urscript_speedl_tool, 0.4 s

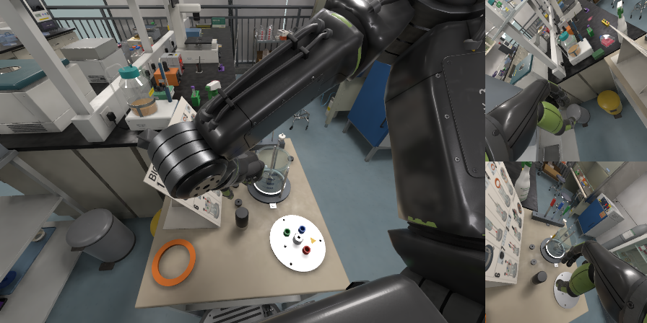R -14 325 237, 2 100 4, 49 -5 87, 36, tips 15 21 125, 23 72 126, 7 72 126, -10 40 66, -22 39 60. L -475 158 209, -1 100 0, 25 0 -97, 32, tips 15 -23 124, 21 -71 125, 4 -70 125, -12 -71 121, -27 -72 109. Base. Head -15 46. Camera 582, 0 72 69, 100 0 0

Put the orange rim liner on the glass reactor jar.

speedl(in_tool([0.062, -0.153, 0.090, 0.03, 0.01, 0.14]), a=5) # right
rq_move(160) # right
set_thumb([0.000, 0.000, 0.000]) # right
set_index([0.000, 0.000, 0.000]) # right
set_middle([0.000, 0.000, 0.000]) # right
set_ring([0.000, 0.000, 0.000]) # right
set_little([0.000, 0.000, 0.000]) # right
speedl(in_tool([-0.001, 0.001, 0.000, 0.00, 0.00, 0.00]), a=5) # left
rq_move(170) # left
set_thumb([0.000, 0.000, 0.000]) # left
set_index([0.000, 0.000, 0.000]) # left
set_middle([0.000, 0.000, 0.000]) # left
set_ring([0.000, 0.000, 0.000]) # left
set_little([0.000, 0.000, 0.000]) # left
set_base([0.000, 0.000, 0.000])
set_head([0.00, 0.00])
